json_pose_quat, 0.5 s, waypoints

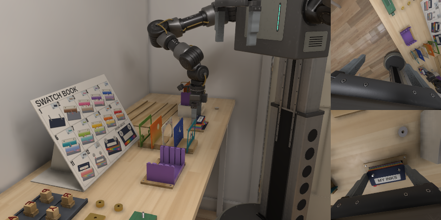R 323 -171 45, 0 0 -100, -69 -73 0, 100. L 551 350 439, 0 0 -100, 0 -100 0, 110. Base. Camera 1027 947 494, -42 -86 -30, -90 44 0
{"right": {"position": [0.323, -0.171, 0.045], "rotation": [0.001, 0.929, -0.370, -0.001], "gripper": 0.100}, "left": {"position": [0.551, 0.350, 0.439], "rotation": [0.000, 1.000, 0.000, 0.000], "gripper": 0.110}, "base": [0.000, 0.000, 0.000]}

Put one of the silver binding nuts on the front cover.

{"right": {"position": [0.324, -0.173, 0.048], "rotation": [0.001, 0.930, -0.367, -0.001], "gripper": 0.110}, "left": {"position": [0.551, 0.350, 0.440]}}
